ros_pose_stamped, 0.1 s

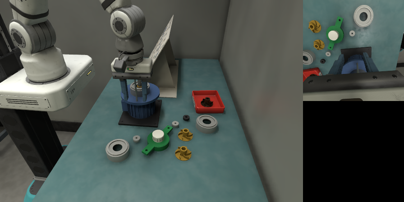R 444 -131 153, 0 0 -100, -100 -1 0, 49. Base. Camera 581 -628 491, -14 81 -57, 99 15 -3
pose: {position: {x: 0.4439, y: -0.1314, z: 0.1527}, orientation: {x: -0.711, y: 0.703, z: -0.001, w: 0.001}}
gripper: {position: 0.0490}
base: {forward: 0.0000, left: 0.0000, turn_left: 0.000}

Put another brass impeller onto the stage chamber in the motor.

pose: {position: {x: 0.4749, y: -0.1723, z: 0.1323}, orientation: {x: -0.711, y: 0.703, z: -0.003, w: -0.002}}
gripper: {position: 0.0305}
base: {forward: 0.0001, left: 0.0000, turn_left: 0.000}
